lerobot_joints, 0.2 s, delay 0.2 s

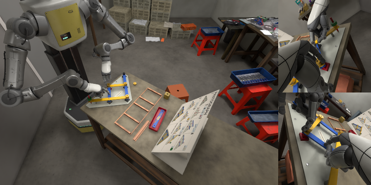R joints 11 44 -49 134 23 -64 24, 441 -126 39, 3 4 -100, 71 70 5, 0, tips 27 86 101, 31 119 130, 6 44 70, -11 41 63. L joints 28 36 -74 138 9 -79 48, 381 10 61, 0 -1 -100, -70 71 0, 39, tips 12 -13 134, 18 -90 136, 7 -47 80, -11 -44 71. Torso joints 721. Base. Camera 1032 -496 822, -37 55 -75, 81 58 3
{"right_j1.pos": 11.3, "right_j2.pos": 44.4, "right_j3.pos": -48.8, "right_j4.pos": 134.0, "right_j5.pos": 22.7, "right_j6.pos": -64.4, "right_j7.pos": 23.7, "right_grip.pos": 0, "right_thumb_x.pos": 27.3, "right_thumb_y.pos": 85.7, "right_thumb_z.pos": 101.5, "right_index_x.pos": 30.9, "right_index_y.pos": 119.0, "right_index_z.pos": 130.5, "right_middle_x.pos": 5.6, "right_middle_y.pos": 43.5, "right_middle_z.pos": 70.0, "right_ring_x.pos": -10.8, "right_ring_y.pos": 40.6, "right_ring_z.pos": 63.4, "left_j1.pos": 27.8, "left_j2.pos": 35.7, "left_j3.pos": -74.0, "left_j4.pos": 137.6, "left_j5.pos": 9.4, "left_j6.pos": -78.8, "left_j7.pos": 47.7, "left_grip.pos": 38, "left_thumb_x.pos": 12.4, "left_thumb_y.pos": -13.1, "left_thumb_z.pos": 133.9, "left_index_x.pos": 17.5, "left_index_y.pos": -89.8, "left_index_z.pos": 135.6, "left_middle_x.pos": 7.1, "left_middle_y.pos": -46.7, "left_middle_z.pos": 80.2, "left_ring_x.pos": -10.8, "left_ring_y.pos": -43.5, "left_ring_z.pos": 71.0, "t1.pos": 721.5, "forward.pos": 0.0, "left.pos": 0.0, "turn_left.pos": 0.0}

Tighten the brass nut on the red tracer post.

{"right_j1.pos": 12.5, "right_j2.pos": 44.1, "right_j3.pos": -49.8, "right_j4.pos": 133.1, "right_j5.pos": 23.4, "right_j6.pos": -66.9, "right_j7.pos": 23.9, "right_grip.pos": 0, "right_thumb_x.pos": 27.5, "right_thumb_y.pos": 85.4, "right_thumb_z.pos": 101.8, "right_index_x.pos": 29.1, "right_index_y.pos": 104.5, "right_index_z.pos": 134.6, "right_middle_x.pos": 6.3, "right_middle_y.pos": 43.8, "right_middle_z.pos": 68.8, "right_ring_x.pos": -10.7, "right_ring_y.pos": 40.5, "right_ring_z.pos": 64.2, "left_j1.pos": 28.3, "left_j2.pos": 39.0, "left_j3.pos": -71.6, "left_j4.pos": 137.1, "left_j5.pos": 12.7, "left_j6.pos": -75.7, "left_j7.pos": 46.4, "left_grip.pos": 36, "left_thumb_x.pos": 12.4, "left_thumb_y.pos": -13.2, "left_thumb_z.pos": 133.9, "left_index_x.pos": 15.1, "left_index_y.pos": -87.0, "left_index_z.pos": 134.7, "left_middle_x.pos": 7.1, "left_middle_y.pos": -46.8, "left_middle_z.pos": 79.5, "left_ring_x.pos": -10.7, "left_ring_y.pos": -43.5, "left_ring_z.pos": 70.3, "t1.pos": 720.9, "forward.pos": 0.0, "left.pos": -0.1, "turn_left.pos": 0.0}
